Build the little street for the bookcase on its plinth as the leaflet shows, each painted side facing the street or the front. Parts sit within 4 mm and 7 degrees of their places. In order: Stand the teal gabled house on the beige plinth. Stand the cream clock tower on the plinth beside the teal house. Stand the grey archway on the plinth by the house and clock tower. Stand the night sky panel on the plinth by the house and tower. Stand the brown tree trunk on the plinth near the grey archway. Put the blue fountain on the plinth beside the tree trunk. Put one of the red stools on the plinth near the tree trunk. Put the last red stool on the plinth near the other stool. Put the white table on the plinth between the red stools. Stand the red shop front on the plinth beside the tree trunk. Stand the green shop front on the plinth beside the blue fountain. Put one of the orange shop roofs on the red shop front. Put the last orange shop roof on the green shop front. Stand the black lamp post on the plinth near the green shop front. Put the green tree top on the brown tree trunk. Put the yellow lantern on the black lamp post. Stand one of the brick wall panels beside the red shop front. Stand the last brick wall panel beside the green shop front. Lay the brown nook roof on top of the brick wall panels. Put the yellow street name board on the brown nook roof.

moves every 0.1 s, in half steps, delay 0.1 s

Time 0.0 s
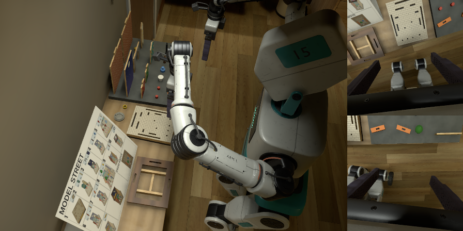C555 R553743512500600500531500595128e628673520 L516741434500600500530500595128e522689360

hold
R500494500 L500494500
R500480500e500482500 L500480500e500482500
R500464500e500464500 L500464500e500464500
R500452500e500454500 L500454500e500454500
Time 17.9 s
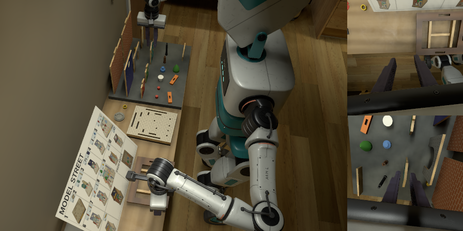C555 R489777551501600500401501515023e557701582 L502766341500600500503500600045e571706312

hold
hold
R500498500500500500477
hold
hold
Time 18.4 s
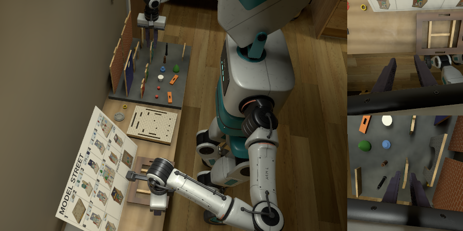C555 R489778551501600500401501515023e556702582 L502766341500600500503500600045e571706312

hold
hold
hold
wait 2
R500488500
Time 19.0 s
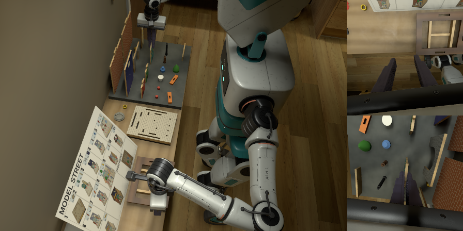C555 R489778551501600500401501515005e556702582 L502766341500600500503500600045e571706312

R500474500
R500460500
R501452496
R504442471
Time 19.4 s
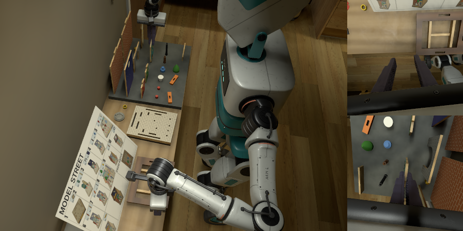C555 R489772551500600500401500515005e557701582 L502766341500600500503500600045e571706312

R508436444
R511438424e476466485
R512446412500502500500
R512452405
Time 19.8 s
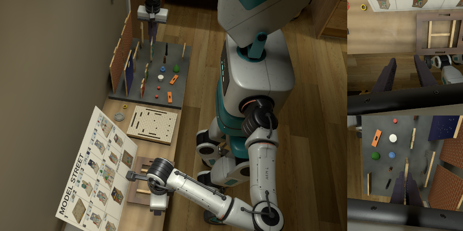C555 R491759538500600500401500515005e554696580 L502766341500600500503500600045e571706312

R512454405498502499500
R512452405
R512452405
R506452406498502499500e453456452
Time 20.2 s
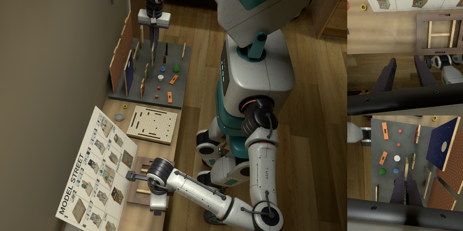C555 R493748517500600500401500516005e544689574 L502766342500600500503500600045e571706312

R502452405e454454444
R496450406e454456437
R491450407500502500500
R486450406
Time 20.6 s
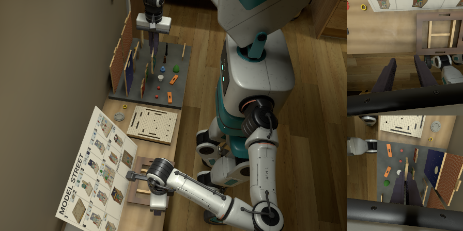C555 R493737496501600500402501517005e533679561 L502766341500600500503500600045e571706312

R482452408
R477452409e468466418
R474452410499502502500e473466411
R469452409e478472408
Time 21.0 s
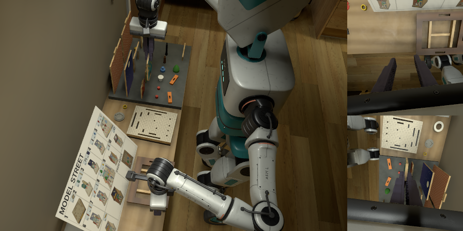C555 R488727476501600501402501518005e524672543 L502766342500600500503500600045e571706312

R468452411499502502500e480478404
R467456412e485484401
R470468415e491490400
R475500425499502502500e490504419
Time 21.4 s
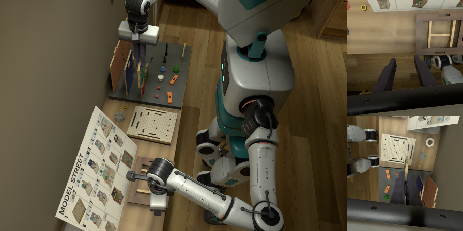C555 R481717457501600500402501519005e519667522 L502766341500600500503500600045e571706312

R479534440e488516445
R486558468
R494568488 L500500500
R497570498
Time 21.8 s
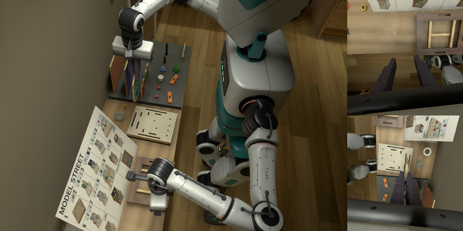C555 R477725446501600500402501520005e516669508 L502766341500600500503500600045e571706312

R500570500
R500570500e489524515
R500570500e490524510
R500570500e488528506
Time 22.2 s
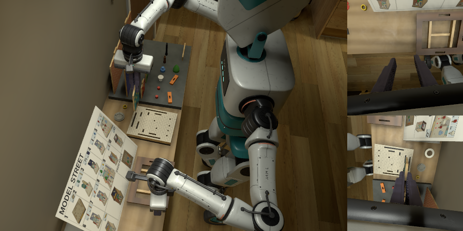C555 R477741446500600500402500520005e513676511 L502766341500600500503500600045e571706312

R500572500e488530506
R500570500e488532506
R502570501e489530505
R499568502e490530500
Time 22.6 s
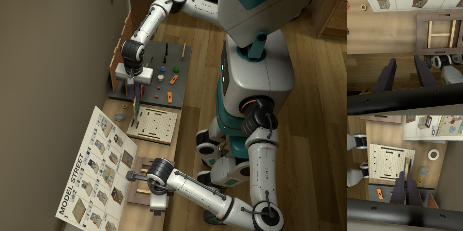C555 R477756446501600500402501520005e511682513 L502766341500600500503500600045e571706312

R499566502e492530501
R500552500
R501536498
R501518498
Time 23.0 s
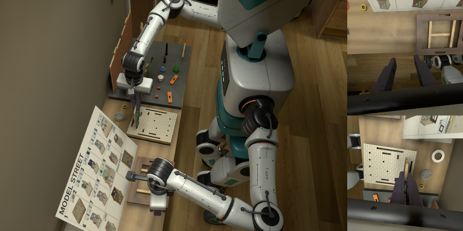C555 R477769446501600500402501520005e509689513 L502766341500600500503500600045e571706312

hold
hold
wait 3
R499504502
R498508503
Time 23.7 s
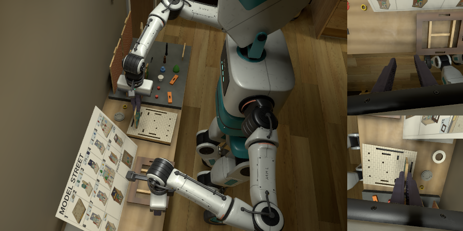C555 R477770446501600500402500520005e509690513 L502766341500600500503500600045e571706312

R499510502
R500510500
R500510500
R500510500
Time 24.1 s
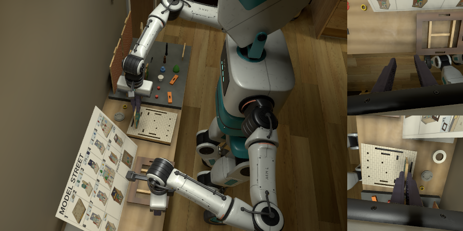C555 R477772446501600500402501520005e508691513 L502766341500600500503500600045e571706312

R500510500
R500510500
R500510500
R500510500
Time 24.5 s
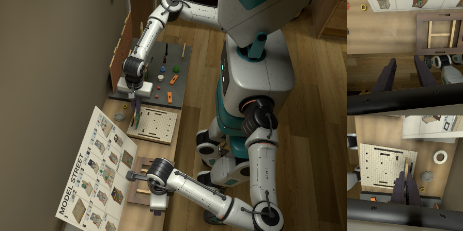C555 R477775446500600500402501520005e508692513 L502766341500600500503500600045e571706312

R500510500
R500508500
hold
hold
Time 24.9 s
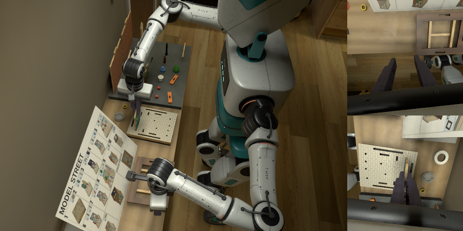C555 R477776446501600500402501520005e508693513 L502766341500600500503500600045e571706312

hold
R500500500500500500510
R500500500500500500509
hold
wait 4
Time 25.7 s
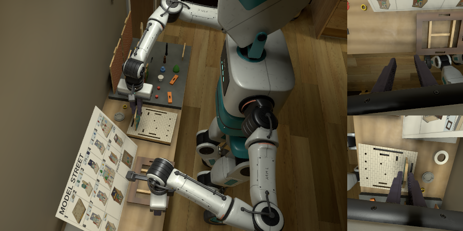C555 R477776446500600500402500520014e508693513 L502766341500600500503500600045e571706312

hold
hold
hold
hold
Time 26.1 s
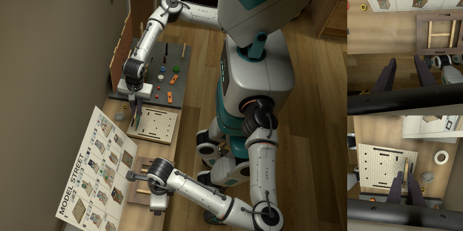C555 R477776446500600500402500520014e508693513 L502766341500600500503500600045e571706312

R500480500
R500460503e506472505
R498444516
R500442534500500500503
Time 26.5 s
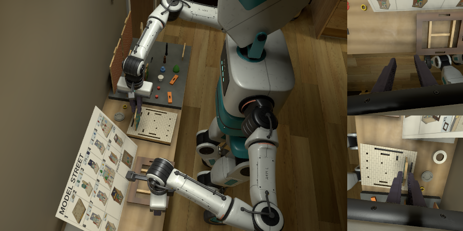C555 R477772446500600500402500520014e508690513 L502766341500600500503500600045e571706312

R499454566
R498468592500498500500
R497476604e524484589
R497478604501498498500e530486585
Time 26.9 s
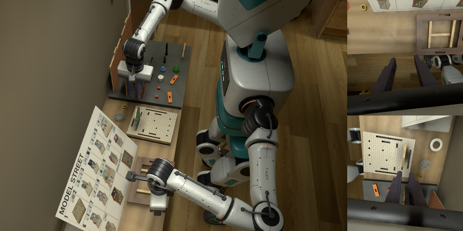C555 R477762459500600500402500520017e512685526 L502766341500600500503500600045e571706312

R498478605e533490581
R497478606501498498503
R497478606
R496478605
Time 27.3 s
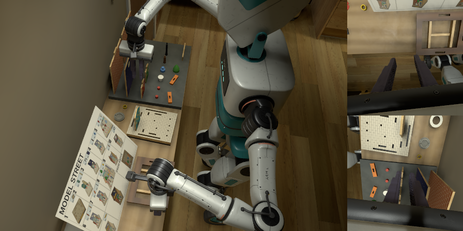C555 R477757482500600499402500519020e519683545 L502766341500600500503500600045e571706312

R497482604e543502563
R498486605503498500500e545500557
R497490606e546506556
R496496608500498500503e547514554
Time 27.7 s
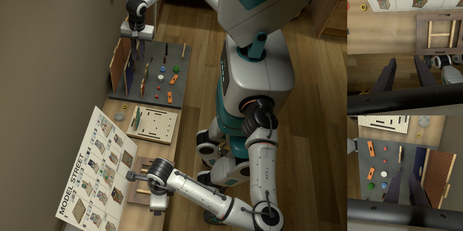C555 R476753506500600500402500518020e529684559 L502766341500600500503500600045e571706312

R496498608e545514547
R496500608
R497504606503498500500
R497510606
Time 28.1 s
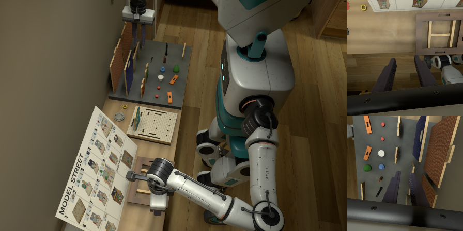C555 R476752529500600499401500517023e539687570 L502766341500600500503500600045e571706312

R497510606
R497510606e529512521
R497510606e526508516
R496508605502498501500e522508514
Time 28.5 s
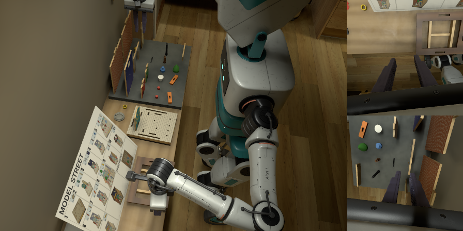C555 R476754553500600499401501516023e547692576 L502766341500600500503500600045e571706312

R497508596
R499510580
R498516550
R500522524
